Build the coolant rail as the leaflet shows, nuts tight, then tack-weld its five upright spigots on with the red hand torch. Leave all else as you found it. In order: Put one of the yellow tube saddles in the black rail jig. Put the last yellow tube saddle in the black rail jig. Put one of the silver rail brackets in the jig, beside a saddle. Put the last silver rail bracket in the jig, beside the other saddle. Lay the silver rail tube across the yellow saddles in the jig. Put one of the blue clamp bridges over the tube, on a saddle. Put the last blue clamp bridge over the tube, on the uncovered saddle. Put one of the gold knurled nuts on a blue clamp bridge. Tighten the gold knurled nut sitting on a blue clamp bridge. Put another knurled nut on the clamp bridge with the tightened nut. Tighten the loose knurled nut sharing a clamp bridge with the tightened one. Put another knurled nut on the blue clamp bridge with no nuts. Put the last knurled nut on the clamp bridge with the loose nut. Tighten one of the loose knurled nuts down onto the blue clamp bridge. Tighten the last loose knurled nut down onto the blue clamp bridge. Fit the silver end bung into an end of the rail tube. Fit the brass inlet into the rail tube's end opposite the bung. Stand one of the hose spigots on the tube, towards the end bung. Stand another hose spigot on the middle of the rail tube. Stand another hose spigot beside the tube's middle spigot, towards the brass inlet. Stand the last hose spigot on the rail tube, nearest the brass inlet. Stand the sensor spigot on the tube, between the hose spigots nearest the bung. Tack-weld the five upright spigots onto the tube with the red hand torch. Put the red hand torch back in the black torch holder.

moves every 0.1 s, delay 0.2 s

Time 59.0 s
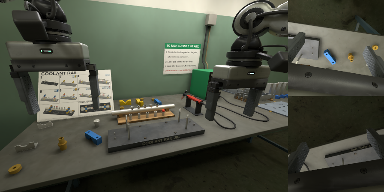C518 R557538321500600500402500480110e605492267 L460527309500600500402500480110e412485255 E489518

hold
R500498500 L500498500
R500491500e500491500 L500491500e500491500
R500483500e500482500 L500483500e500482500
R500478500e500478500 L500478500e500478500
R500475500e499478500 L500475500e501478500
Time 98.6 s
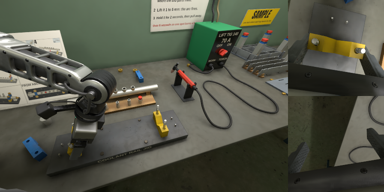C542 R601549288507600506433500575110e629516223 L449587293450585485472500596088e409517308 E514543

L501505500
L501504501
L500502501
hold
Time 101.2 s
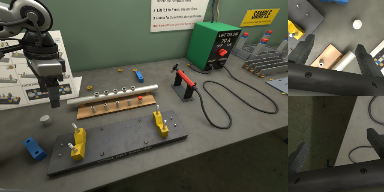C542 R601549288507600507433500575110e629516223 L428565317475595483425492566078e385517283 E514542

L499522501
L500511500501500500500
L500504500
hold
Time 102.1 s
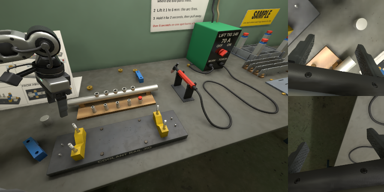C542 R601549288507600507433500575110e629516223 L426577318476596484423491563078e383523281 E514542

R499500501 B500500548
L499500499 B500500558
B500500565
B500500569
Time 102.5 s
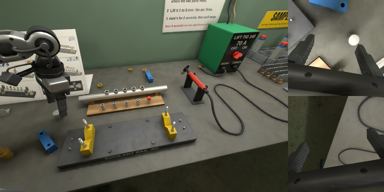C542 R601549288507600507433500575110e628516223 L426577318476596484423491563078e383523281 E514542

B500500571
B500500569
B500500564
B500500556
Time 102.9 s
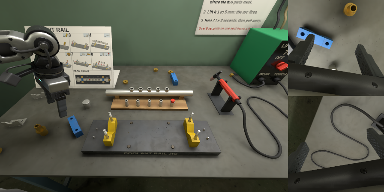C542 R601549288507600506433500575110e628516224 L426577318476596484423491563078e383523281 E514543

B500500547
B500500534
B500500520
L501500501
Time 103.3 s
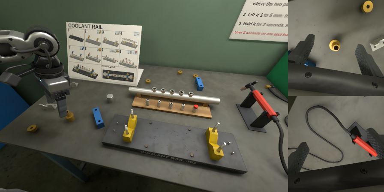C542 R601549288507600506433500575110e629516224 L426577318476596484423491563078e383523281 E514543

R501500499
hold
hold
hold
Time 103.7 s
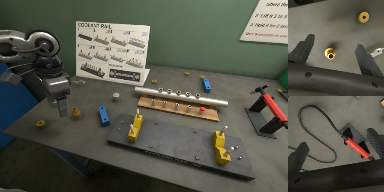C542 R601549288507600506433500575110e628516223 L426577318476596484423491563078e383523281 E514542

L495502505501496499500
L488504512503492497500
L480507521505487496500
L473509528507482494500
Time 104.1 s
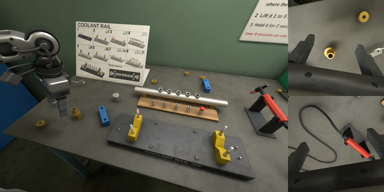C542 R601549288507600507433500575110e628516223 L426577319477596484422491562078e383523281 E514542

L467511533509478493500
L464512536510476493500
L466512535509478493500
L471511530508481494500
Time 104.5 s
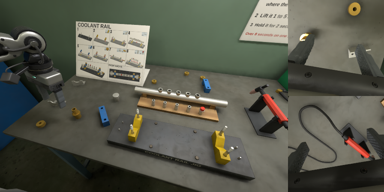C542 R601549288507600507433500575110e629516223 L414581331489599490407494537078e380527276 E514542

L481512519505487496500
L491512509503494499500
L498508504502498500500
hold
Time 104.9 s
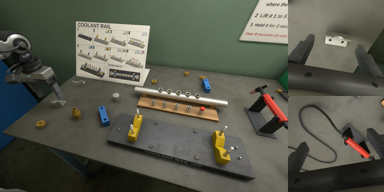C542 R601549288507600507433500575110e629516223 L401587343500600499400500510078e379529275 E514542

L500500500
hold
hold
hold
L500507500
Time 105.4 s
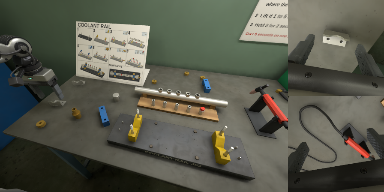C542 R601549288507600507433500575110e629516223 L401589344500600500400500508078e379529275 E514542

L500514501
L500519501500499500500
L500521500
L499519500
